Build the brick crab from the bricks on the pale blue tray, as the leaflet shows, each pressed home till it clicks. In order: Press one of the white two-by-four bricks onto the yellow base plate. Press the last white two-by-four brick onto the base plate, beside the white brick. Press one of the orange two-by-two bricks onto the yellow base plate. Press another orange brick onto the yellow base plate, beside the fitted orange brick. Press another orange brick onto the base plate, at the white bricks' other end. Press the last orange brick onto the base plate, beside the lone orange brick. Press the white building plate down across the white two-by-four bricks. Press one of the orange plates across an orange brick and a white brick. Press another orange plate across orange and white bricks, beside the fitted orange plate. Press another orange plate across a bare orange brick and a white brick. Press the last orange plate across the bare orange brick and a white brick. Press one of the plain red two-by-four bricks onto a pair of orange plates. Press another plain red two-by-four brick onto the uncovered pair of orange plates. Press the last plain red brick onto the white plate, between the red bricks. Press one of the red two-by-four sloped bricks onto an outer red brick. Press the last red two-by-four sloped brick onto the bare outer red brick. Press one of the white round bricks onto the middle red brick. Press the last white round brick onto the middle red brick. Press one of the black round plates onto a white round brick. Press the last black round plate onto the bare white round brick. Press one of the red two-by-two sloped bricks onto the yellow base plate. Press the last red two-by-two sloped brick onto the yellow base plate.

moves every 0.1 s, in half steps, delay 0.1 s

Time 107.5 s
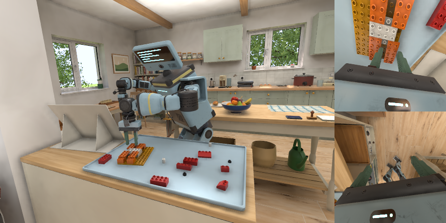C512 R398569631500600500517500599110e419519705 L446592470500600501402500519039e521533457

L545494415500504500540
L557502394500504500540e560492494
L561502385500506500539
L564500385500506500500
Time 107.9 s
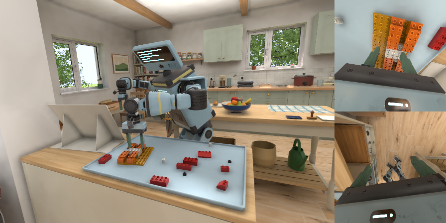C512 R398569631500600500517500599110e419519705 L456590450500600501403499522065e531531455

L563502386498506499500
L561502385498506499500
L562502384500506500500
L562502384500506500500
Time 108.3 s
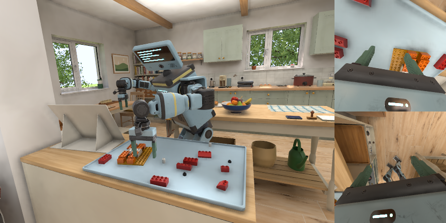C512 R398569631500600500517500599110e419519705 L470590425500600501404500527082e540531455

L560504387497506501500
L555514398497506501500
L544524414e472502501
L527524444498502499500
